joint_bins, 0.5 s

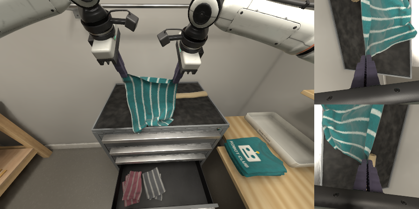R joints 111 30 -86 93 85 -88 -28, 570 -109 1170, 47 5 -88, 88 1 47, 3. L joints 112 28 -83 89 86 -91 -30, 571 110 1204, 47 -5 -88, -88 0 -47, 2. Torso joints 402. Base. Head -3 40. Camera 155 -5 1381, 77 -4 -64, -5 -100 0

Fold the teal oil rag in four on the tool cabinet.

119 122 118 112 119 144 119 6 113 123 126 115 113 140 119 6 127 128 128 128 128 128
